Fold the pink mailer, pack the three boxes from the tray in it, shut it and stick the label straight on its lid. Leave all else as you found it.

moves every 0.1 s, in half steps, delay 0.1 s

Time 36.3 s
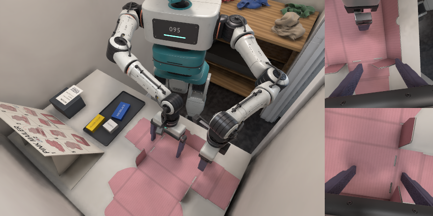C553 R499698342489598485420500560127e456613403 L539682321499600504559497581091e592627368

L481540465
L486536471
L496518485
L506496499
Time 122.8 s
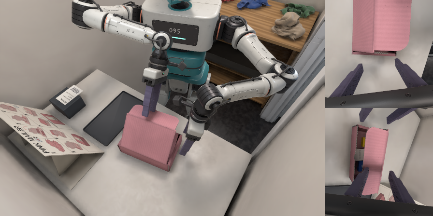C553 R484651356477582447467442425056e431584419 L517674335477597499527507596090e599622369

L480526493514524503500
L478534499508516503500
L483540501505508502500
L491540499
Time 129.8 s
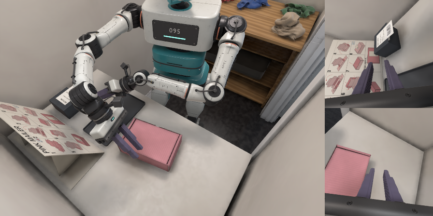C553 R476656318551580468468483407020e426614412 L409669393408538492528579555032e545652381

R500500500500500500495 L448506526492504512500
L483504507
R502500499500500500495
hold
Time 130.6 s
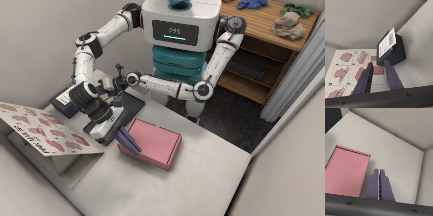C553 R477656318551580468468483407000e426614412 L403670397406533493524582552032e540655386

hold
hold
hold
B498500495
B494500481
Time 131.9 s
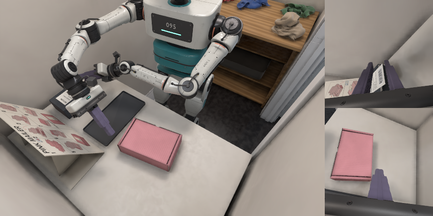C553 R451656337544580459451483415000e419614438 L393670428406533510534582547032e526655391

hold
L499500503
hold
hold
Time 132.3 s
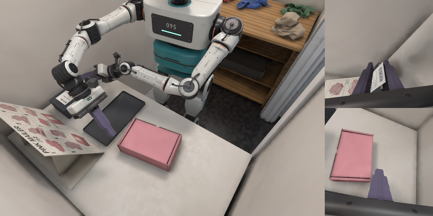C553 R451656336544580459451483415000e419614438 L393670427406533510534582547032e526655391

L489526485500502500500
L481548471
L480538469500502500500
L483514475
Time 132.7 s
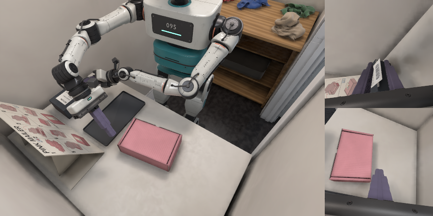C553 R451656336544580459451483415000e419614438 L390677422406533511534582546032e525654391

L483502477
L485500480
L491500489
hold
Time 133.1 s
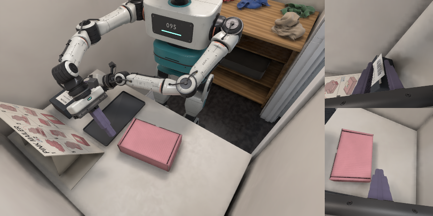C553 R451656336544580459451483415000e419614438 L387678418406533512534582546032e523650391

hold
L500500500500500500495
hold
hold
L500500500500500500495
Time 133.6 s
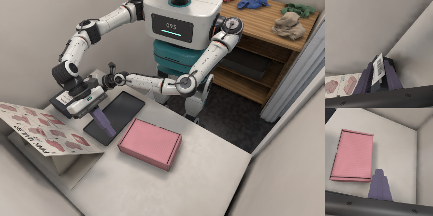C553 R451656336544580459451483415000e419614438 L387678418406533512534582546027e523650391

hold
L500500500500500500495
hold
L499500498500500500495
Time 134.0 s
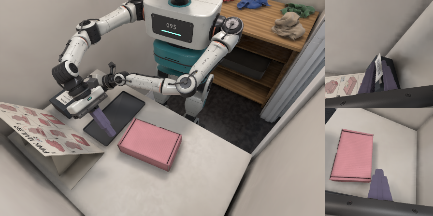C553 R451656336544580459451483415000e419614438 L387678418406533512534582546017e523650391

hold
L500500500500500500497
hold
L500500500500500500497
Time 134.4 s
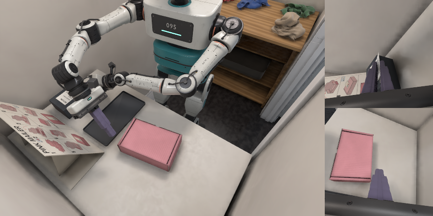C553 R451656336544580459451483415000e419614438 L387678418406533512534582546008e523650391

hold
L501508502501500497497
hold
L504514505
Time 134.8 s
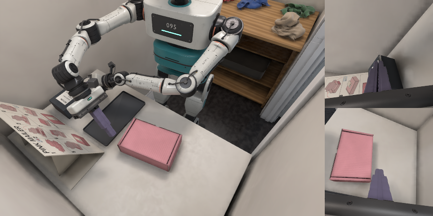C553 R451656336544580459451483415000e419614438 L387676417406531511533583545000e523650391

hold
L504514505503500497500
hold
hold
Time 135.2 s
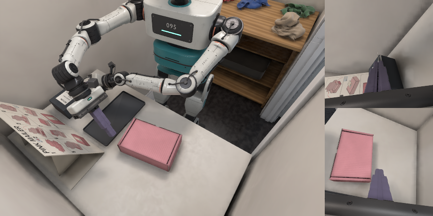C553 R451656336544580459451483415000e419614438 L387676417405531511532583545000e523651391

L504492505
L502468504
L499444498
L501438487
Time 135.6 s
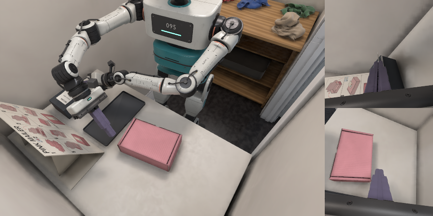C553 R451656336544580459451483415000e419614438 L387671418406532511534582546000e522646389

L519444474499498498500
L544454460
L569474447500496500500
L583492440498494501500
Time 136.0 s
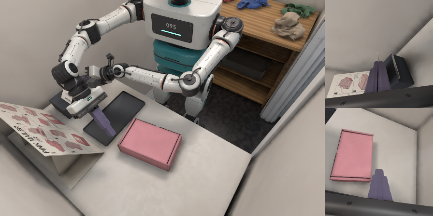C553 R451656336544580459451483415000e419614438 L393660411406533510534582546000e531640380

L589500438498494501500
L589500438499494503500
L590502440499494503500
L590502440498494501500
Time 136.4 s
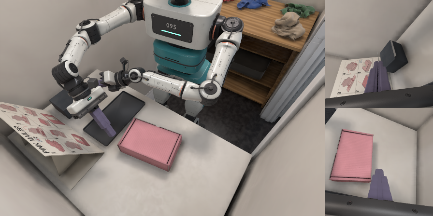C553 R451656336544580459451483415000e419614438 L413659397405532505530583547000e551643371

L589502438498494501500
L589502438496496502500
L591500437496496502500
L591500437498494501500
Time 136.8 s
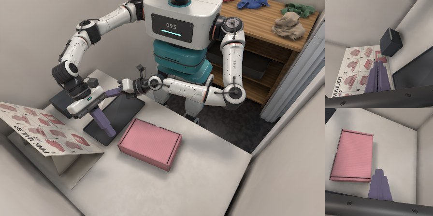C553 R451656336544580459451483415000e419614438 L433660383405531500528584546000e573641367

L589500438498494501500
L587500439498494501500
L587502439498494501500
L589500438498494501500
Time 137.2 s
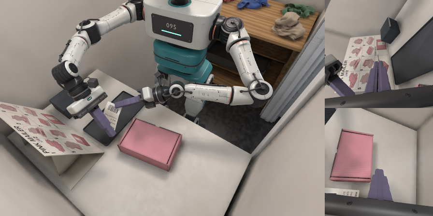C553 R451656336544580459451483415000e419614438 L453659370405530495525585546000e594635368

L589500438498494501500
L588500441498496501500
L584500442498496501500
L580498442498494501500
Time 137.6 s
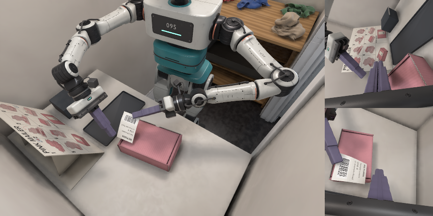C553 R451656336544580459451483415000e419614438 L472659356405529490522586546000e610619373

L553500462e529448518
L522502486500498500500e512484508
Le503498501
hold
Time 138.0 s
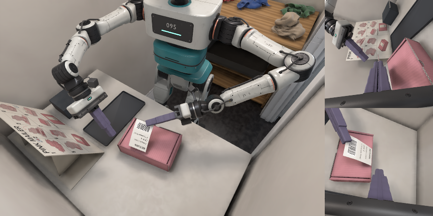C553 R451656336544580459451483415000e419614438 L482659350405528488520587546000e614613375

hold
L498500501
hold
L500508500
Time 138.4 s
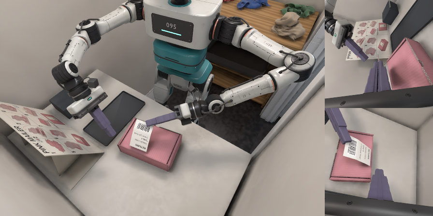C553 R451656336544580459451483415000e419614438 L482659350405528488520587546000e614613375

L500522500
L501534502
L502536506
L505534511
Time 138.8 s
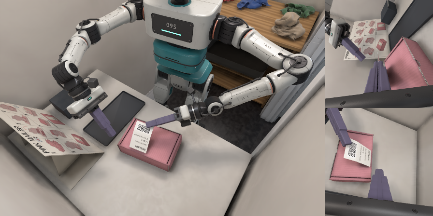C553 R451656336544580459451483415000e419614438 L482664350405529488520586546000e614619375

L506534515
R515510500502500499500 L509534516
R551534498506498498500 L508534514
R584556497507494497500 L505532511
